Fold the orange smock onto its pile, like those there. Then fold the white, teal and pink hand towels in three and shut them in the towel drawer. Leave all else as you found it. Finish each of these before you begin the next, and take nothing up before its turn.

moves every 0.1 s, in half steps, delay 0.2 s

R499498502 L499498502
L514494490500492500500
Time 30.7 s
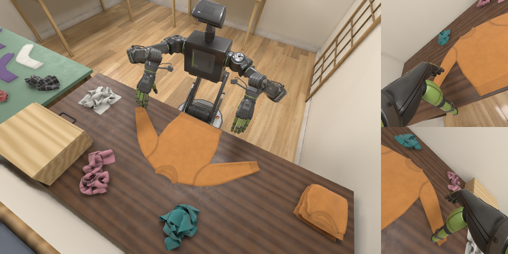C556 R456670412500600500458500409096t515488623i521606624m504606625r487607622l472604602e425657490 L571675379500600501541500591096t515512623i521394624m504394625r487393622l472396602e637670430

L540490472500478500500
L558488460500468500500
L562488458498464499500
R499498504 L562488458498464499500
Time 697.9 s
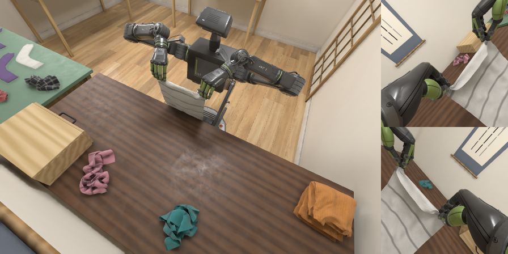C556 R475641420499593462498462407000t517538625i521552626m504551626r487547622l472549609e422634508 L523642394469593479576538553000t514456623i522450626m504454625r487453622l472451609e629631402

R489516487503500500500 L489516487501500498500
R479532475 L478532472502500497500
R474540467504502501500 L472540463503502495500
R474540467504502501500 L471538465
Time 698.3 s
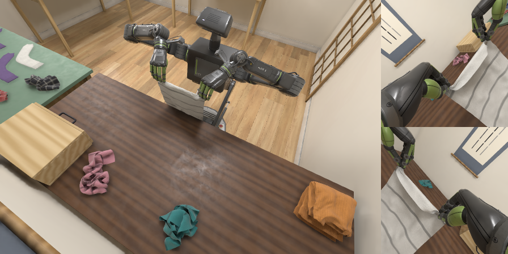C556 R474643418499593463498463407000t517538625i521552626m504551626r487547622l472549609e422635508 L522644393469593479576537553000t514456623i522450626m504454625r487453622l472451609e628631402

R477538471504502501500 L473538466501500496500
R477538471504502501500 L474536467501500496500
R477538471504502501500 L474536467502502497500
R476536468504502498500 L476536465502502497500
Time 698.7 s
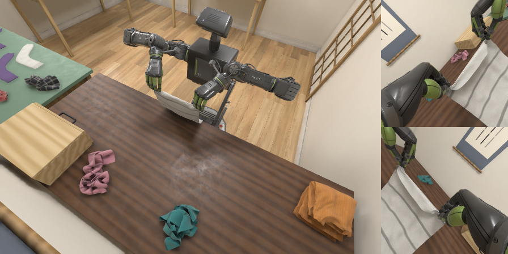C556 R468653410498594467497467406000t517538625i521552626m504551626r487547622l472549609e421640504 L515654384473594481578533553000t514456623i522450626m504454626r487453622l472451609e622635397

R477536466504500498500 L477536464502500497500e478506489
R478534465504500501500e501510481 L477534464502500497500
R480532463504500501500e504506478 L477532464503500495500
R478532462504500501500 L480530463502500494500
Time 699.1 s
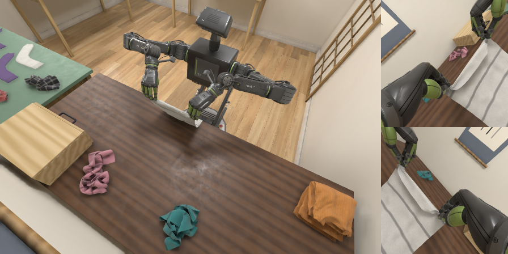C556 R462662403499596471496471404000t517538625i521552626m504551626r487547622l472549609e421643500 L510663376475596484580529553000t514456623i522450626m504454626r487453622l472451609e617637394

R478532462504500501500 L478532462501500496500
R478532462504500501500 L479532460502498497500
R478530462506500499500 L479532460503498495500
R478532462506500499500 L478530462502500497500
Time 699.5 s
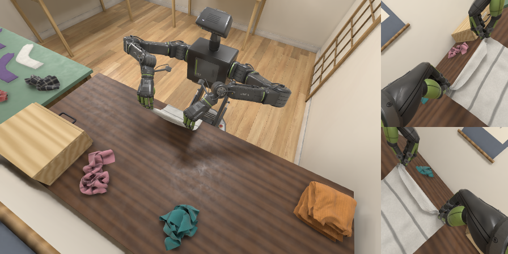C556 R457669394499597475496475403000t517538625i521552626m504551626r487547622l472549609e421646495 L505670367479597486581525553000t514456623i522450626m504454626r487453622l472451609e611639391

R479530460504500501500 L478530462502500497500
R480530463504500501500 L480530463502500497500
R480528463504500501500 L480528463502500497500
R480528466504500501500e510506473 L480526466501500496500e467506494
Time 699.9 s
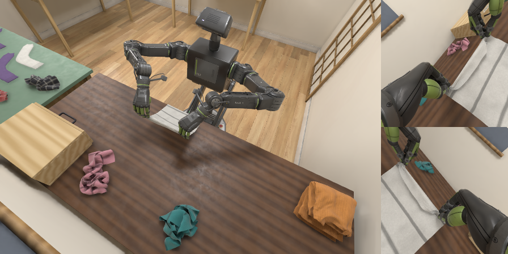C556 R453675386499598478496478402000t517538625i521552626m504551626r487547622l472549609e422648490 L501677359482598488582522554000t514456623i522450626m504454626r487453622l472451609e606642389

R482526467 L480526466501498496500
R482526467503502500500 L480524466502498497500
R480526466504502501500 L482526467502500497500
R480526466504500501500 L482526467502500497500
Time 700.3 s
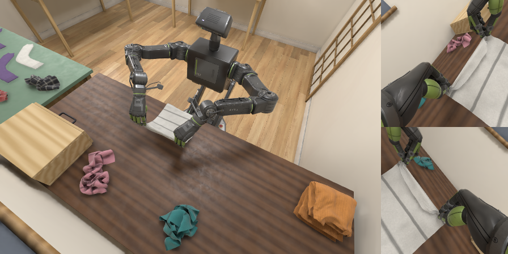C556 R448683378500598482496482402000t517538625i521552626m504551626r487547622l472549609e425651482 L495684351485598490582518554000t514456623i522450626m504454626r487453622l472451609e597645387

R482526467504500501500 L480526466502500497500
R482522470503500500500 L481524469502500497500
R491514481 L490514483
L498502496
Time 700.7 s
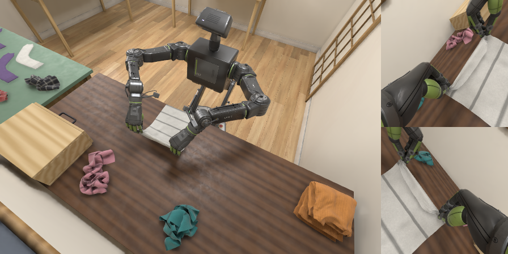C556 R444688371499599486496486401000t517538625i521552626m504551626r487547622l472549609e428653477 L492689344488599492583514554000t514456623i522450626m504454626r487453622l472451609e591648386

R500496503
hold
hold
hold
